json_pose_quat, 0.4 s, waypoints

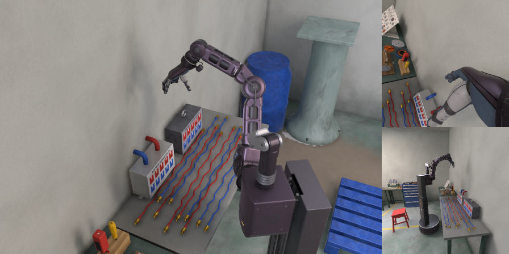R 318 -446 679, -1 1 -100, 100 0 -1, 81, tips 13 -11 103, 20 89 104, 5 90 105, -9 34 56, -18 32 51. Base. Camera 368 852 1508, -6 -78 -62, -99 10 -3
{"arm": {"position": [0.318, -0.446, 0.679], "rotation": [0.005, -0.707, -0.707, 0.000], "gripper": 0.081, "thumb": [0.013, -0.011, 0.103], "index": [0.020, 0.089, 0.104], "middle": [0.005, 0.090, 0.105], "ring": [-0.009, 0.034, 0.056], "little": [-0.018, 0.032, 0.051]}, "base": [0.000, 0.000, 0.000]}

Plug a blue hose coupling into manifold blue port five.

{"arm": {"position": [0.357, -0.449, 0.546], "rotation": [0.163, -0.738, -0.655, 0.000], "thumb": [0.013, -0.010, 0.103], "middle": [0.006, 0.090, 0.105], "ring": [-0.009, 0.033, 0.056]}}
